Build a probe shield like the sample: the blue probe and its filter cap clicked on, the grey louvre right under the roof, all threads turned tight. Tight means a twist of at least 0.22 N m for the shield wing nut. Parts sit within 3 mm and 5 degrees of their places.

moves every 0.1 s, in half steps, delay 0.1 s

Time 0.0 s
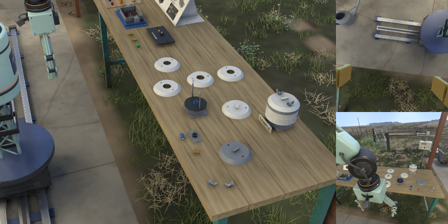C540 R393727588500600500466500594176e334556644

hold
B500498502
B500491509
B500482518
B500472527
B499463536
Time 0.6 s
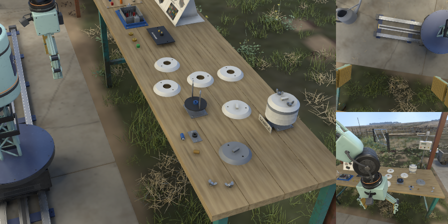C540 R398727588500600500463500593176e336556642

B498455543
B497449549
B494443555
B491439559
B488435563
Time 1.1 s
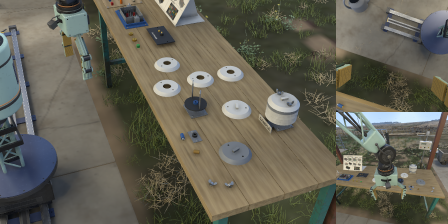C540 R423727585500600499446500584176e352556629

B484434564
B481434564
B478436563
B476440561
B475445558
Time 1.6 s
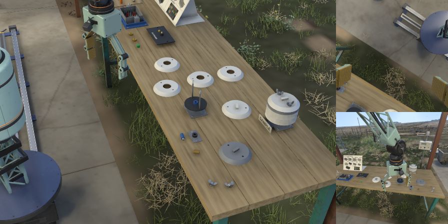C540 R449727585499600499428500569176e370556610

B475452553
B476458548
B478465541
B481472533
B486480524
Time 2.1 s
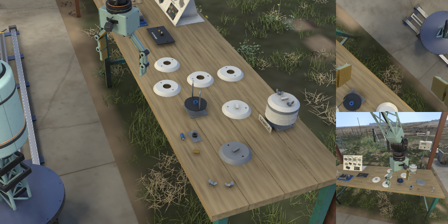C540 R463727587500600499416500555176e382556597

B491488515
B496495506
hold
hold
hold
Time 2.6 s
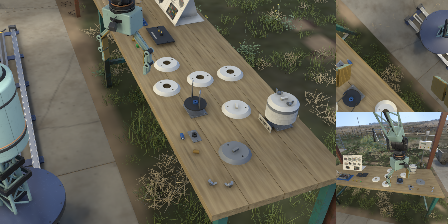C540 R465727588500600500414500552176e385556594

hold
R509508496504498499460
R519518492510494498460
R534536487516488497460
R544548483522484496500
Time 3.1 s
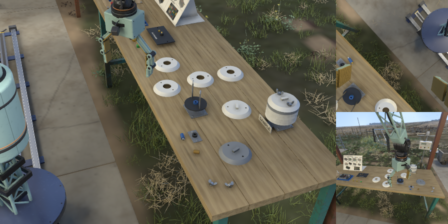C540 R468729587500600505413498549172e387557592

R555560479527482495460
R559566476531482492460
R562568476533482492460
R562568476533480490460
R562570476531480490460
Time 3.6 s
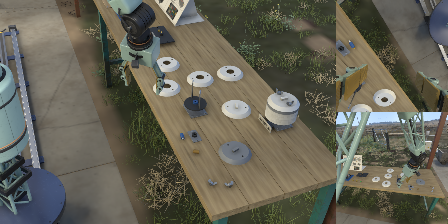C540 R483746581500595530405490531108e409572576

R561568476531480490460
R561566476531482490460
R559564476531484492462
R555562479529484492500
R553562479529484490500
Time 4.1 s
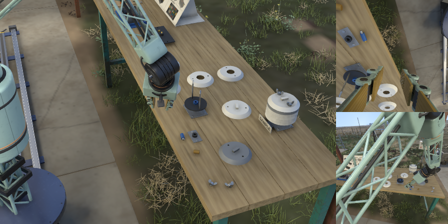C540 R499764575496583555401489509036e432598556

R553560481527484491500
R553560479527486491500
R551558482527486493500
R547556481527486493500
R546554483525488493500
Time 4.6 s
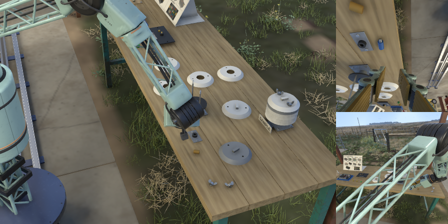C540 R514780569489568572401494490034e450630541

R538546486521490494500
R531540490515494495500
R517530495509498496500
R506522499
hold
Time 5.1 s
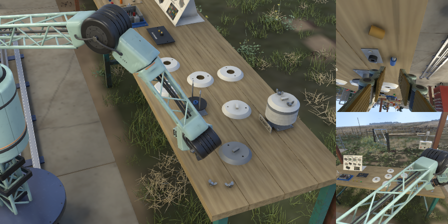C540 R521790566484557580402499481034e459658534

R500502500500502498500
hold
hold
R500512500
R500522500
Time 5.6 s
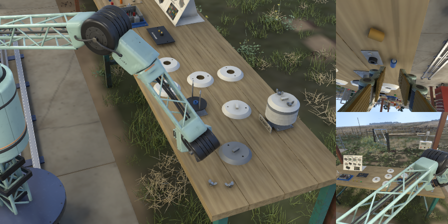C540 R521791566485557581402500482034e459659533

R500524500
R500518500
R500510500
hold
hold
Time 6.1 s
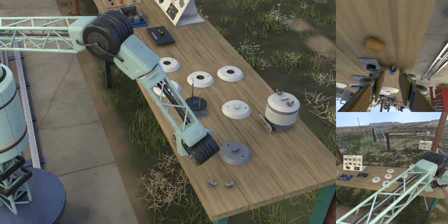C540 R521796566485557581402500482034e460663533

R500500500
R500500500500500500466
hold
hold
hold
hold
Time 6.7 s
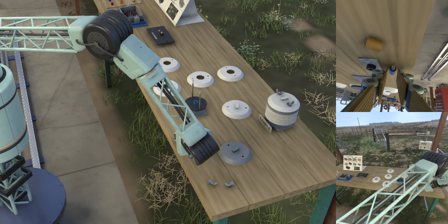C540 R521796566485557581402500482017e460663533

hold
R500498500
R500486502498500500500
R501470506496502503500
R505458513489508506500
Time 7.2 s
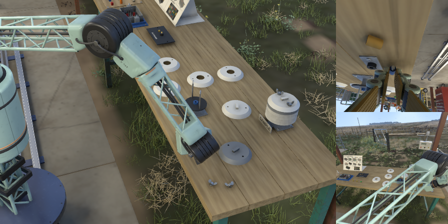C540 R522794567485558580402500482013e459661533

R510454520482514510500
R512450528474516513500
R512448532470518516500
R512444532470518516500
R514444530470518516500
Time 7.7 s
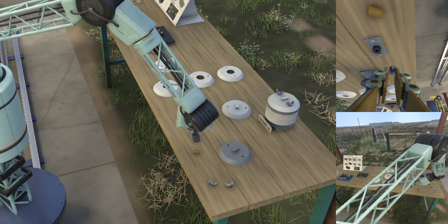C540 R524781574490571570401487499013e456640543

R514444530472518516500
R512444532472518516500
R512444532472518516500
R512446532473520518500
R512446532473520518500
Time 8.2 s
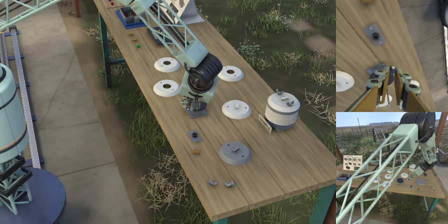C540 R528766582490585551406475522014e450619561

R513448534472518516500
R513456536472518516500
R516466542472520516500
R522482549472520516500
R523492557473520518500
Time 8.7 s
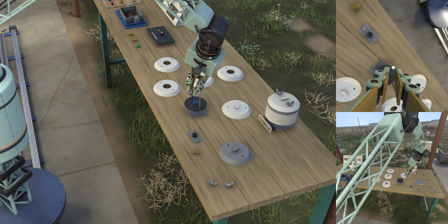C540 R532754592484594531417471547014e447609578

R524500561473518518500
R524502562472518516500
R522504563472520514500
R522504561472520516500
R521508555474520515500
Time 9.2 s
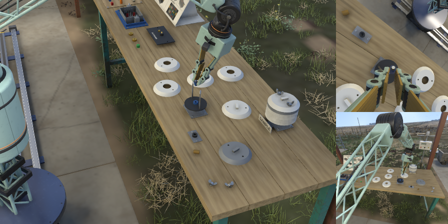C540 R538753608473596509432474568014e454617598

R517516548474520515500
R510534531474520515500
R505554513472520516500
R500566502473520518500
R498566500475518517500
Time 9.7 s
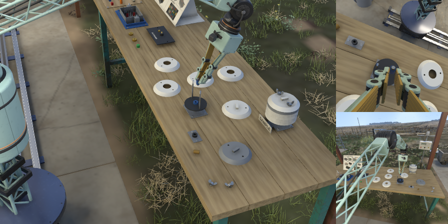C540 R541761617460591492450486585014e465637613

R498562498476516515500
R498558498478516512500
R498550498482512512500
R498544498487508509500
R498536498493506505500
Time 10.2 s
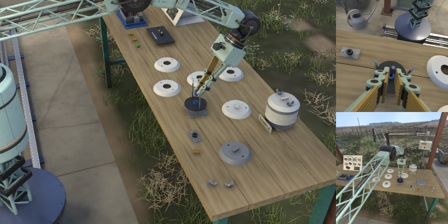C540 R541776617448583481464499593014e474666619

R500526498
R500516498500500500500
hold
hold
hold
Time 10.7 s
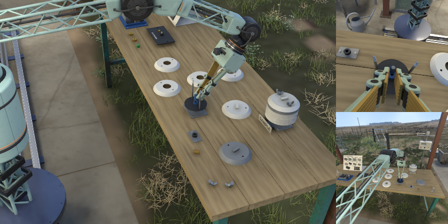C540 R541781617446582480465500594014e475674619

R500502500
R500504500
R500506500
R500506500
R500508500
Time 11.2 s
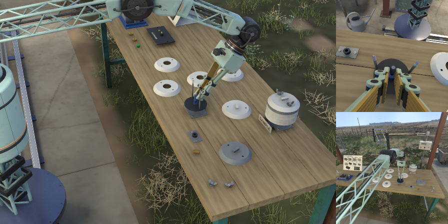C540 R541782617446582480465500594014e475674619

R500510500
R500512500
R500514500
R498516500
R498518500
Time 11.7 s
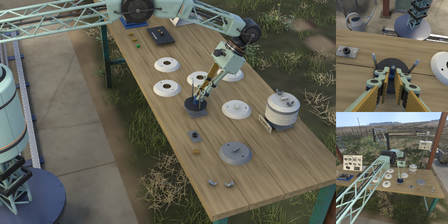C540 R541783617446581480465500594014e476677620

R498520500
R498524500
R498526500
R498528498
hold
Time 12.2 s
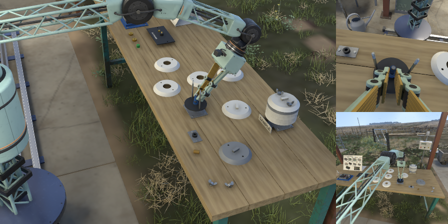C540 R541783617445581479465501594014e476679620

hold
hold
R496526499
R496528499
R496530499
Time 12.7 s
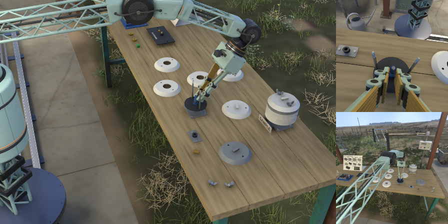C540 R541784617446581479465501594014e476679620

R495530497
hold
hold
hold
R494526499
R494528499
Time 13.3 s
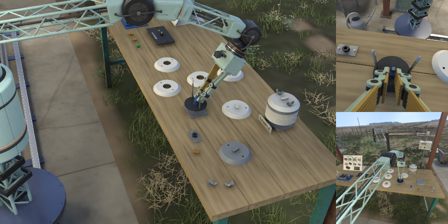C540 R542785617446581479465501594014e476680620

R493530497
R493530497
hold
hold
hold
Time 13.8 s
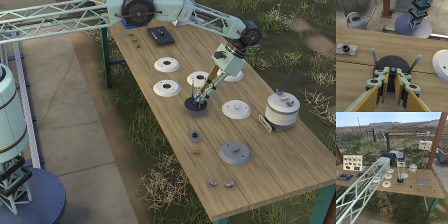C540 R542786617446581479465501594014e476681620

R493522497
R493518497
R493514497
R494510499
R494506499
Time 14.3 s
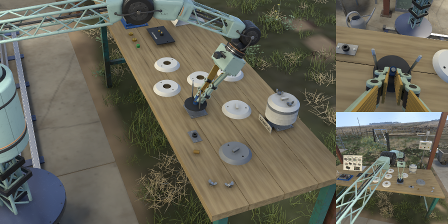C540 R542785617446582479465501594014e476679620

R494502499
hold
hold
R498502498
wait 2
R500498498502500498500
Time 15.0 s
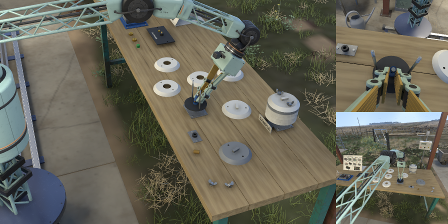C540 R541785617446582480465500594014e476677620

R498492498503500493500
R498488500506500487500
R500488500508500480500
R500490500509500474500
R500490500510500469500
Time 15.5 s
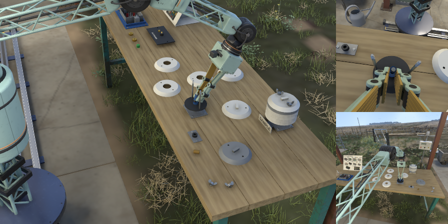C540 R541784617453587482465500594014e473663618

R498490500511500471500
R498490498510500476500
R500494500509500482500
R500498500506500487500
R500502500503500493500
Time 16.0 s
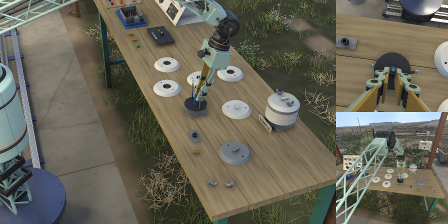C540 R540782617474596490465500594014e464636615

R500504500502500498500
hold
hold
hold
R502502500
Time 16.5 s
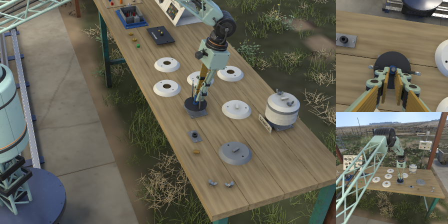C540 R540783617477597491465500594014e463634614

R502504502
hold
hold
R500500500500500498500
hold
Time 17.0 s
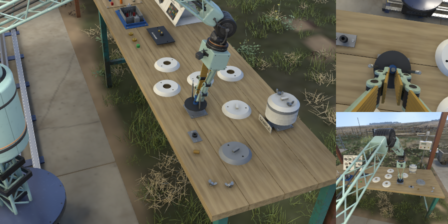C540 R540783617477597491465500594014e463635614

hold
hold
hold
R500502500
R500504500
R500506500
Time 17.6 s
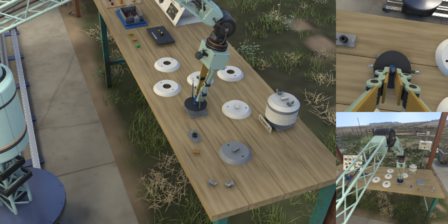C540 R540783617477597491465500594014e463634614

R500506500
R500508500
R500508500
R500500500
hold
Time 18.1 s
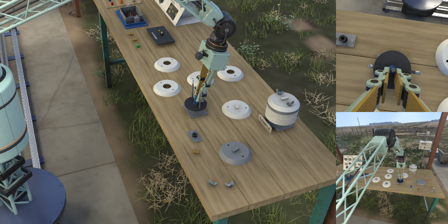C540 R540784617477597491465500594013e463635614

hold
hold
hold
hold
hold
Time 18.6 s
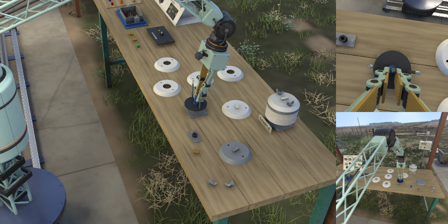C540 R540784617477597491465500594014e463634614

R500504500
R500506500
R500510500
R500512498
hold
